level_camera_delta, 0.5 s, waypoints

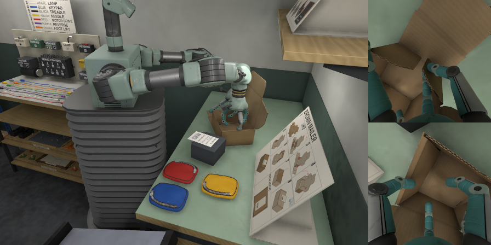R 250 567 975, 2 100 -7, -10 7 99, 68, tips 0 -39 137, 36 24 143, -39 20 143. L 249 598 1149, -17 98 -3, 25 7 97, 67, tips 0 3 144, 97 -55 128, -3 -11 146. Base. Camera 645, 0 49 87, 100 -1 0

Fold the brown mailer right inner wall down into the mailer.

R501512495502500501503t500492503i500498500m502500500 L501505501500500500494t500490494i494504506m506514494 B500500500
